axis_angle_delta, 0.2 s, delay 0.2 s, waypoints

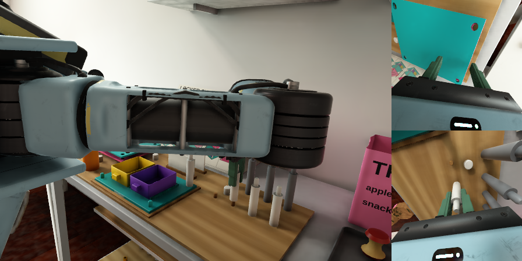R 515 -320 90, 1 -1 -100, 100 -2 1, 21. L 562 342 85, 0 -35 -94, 3 94 -35, 66. Base. Camera -61 -621 417, 76 58 -29, 62 -78 5

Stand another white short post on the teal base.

right position: -7.1 6.1 2.1; rotation: 0.22 0.39 0.89 0.5; gripper: 1.2
left position: 0.0 0.0 0.0
base: 0.0 0.0 0.0
